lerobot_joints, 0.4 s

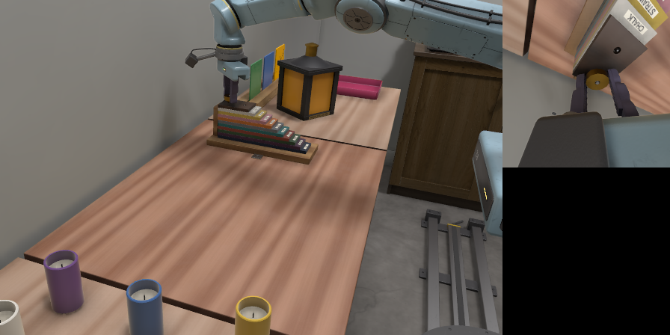R joints -6 74 -39 40 14 88 89, 769 -68 121, 0 0 -100, -71 71 0, 29. Torso joints 541. Base. Camera 357 951 459, 28 -85 -44, -94 -34 5
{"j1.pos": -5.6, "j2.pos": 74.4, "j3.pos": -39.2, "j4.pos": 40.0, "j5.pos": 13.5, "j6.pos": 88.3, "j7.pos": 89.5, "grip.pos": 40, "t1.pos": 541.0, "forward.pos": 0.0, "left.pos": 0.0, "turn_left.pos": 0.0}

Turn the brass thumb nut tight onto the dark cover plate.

{"j1.pos": -5.2, "j2.pos": 74.7, "j3.pos": -39.0, "j4.pos": 39.2, "j5.pos": 13.3, "j6.pos": 88.6, "j7.pos": 88.8, "grip.pos": 60, "t1.pos": 540.9, "forward.pos": 0.0, "left.pos": 0.1, "turn_left.pos": 0.0}
